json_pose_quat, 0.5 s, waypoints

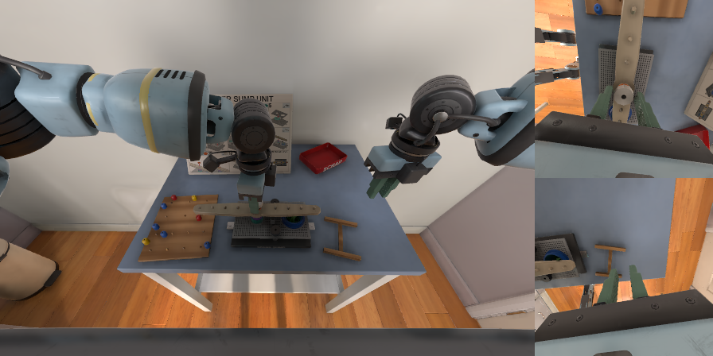R 447 -262 162, 0 0 -100, 11 -99 0, 21. L 448 28 126, 0 1 -100, 99 -13 0, 40. Base. Head 0 46. Camera 178 0 489, 69 0 -72, 0 -100 0
{"right": {"position": [0.447, -0.262, 0.162], "rotation": [0.000, -0.998, -0.055, 0.001], "gripper": 0.021}, "left": {"position": [0.448, 0.028, 0.126], "rotation": [0.002, -0.751, -0.660, -0.004], "gripper": 0.040}, "base": [0.000, 0.000, 0.000], "head": [0.001, 0.803]}

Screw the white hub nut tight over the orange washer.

{"left": {"position": [0.447, 0.028, 0.127], "rotation": [0.004, -0.751, -0.661, -0.006], "gripper": 0.027}, "head": [0.000, 0.802]}
